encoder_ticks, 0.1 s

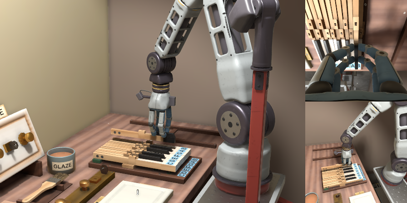R joints 29 15 133 0 32 59, 633 -187 105, 1 0 -100, 2 -100 0, 4, tips 19 -9 146, 18 11 146, -18 10 146, -18 -10 146. Torso joints 370. Camera 11 1376 708, 37 -89 -28, -92 -39 1
2380,2214,3557,2052,2416,2720,4,19,-9,146,18,11,146,-18,10,146,-18,-10,146,370

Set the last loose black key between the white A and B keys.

2380,2216,3558,2053,2411,2720,0,19,8,137,18,-15,132,-18,-13,134,-18,13,134,370
